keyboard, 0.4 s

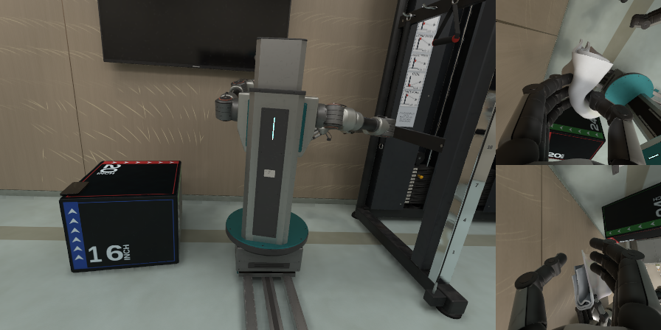R 434 311 1757, -77 58 28, -34 0 -94, 36, tips 0 -28 145, 23 26 146, 0 26 146, -23 26 146. L 250 175 1796, 0 100 0, 42 0 -91, 16, tips 0 16 145, 23 -15 147, 0 -17 147, -23 -15 147. Base. Camera 944, 2 29 96, 100 -6 0

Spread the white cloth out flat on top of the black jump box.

L> x3 B -1 0 7.1
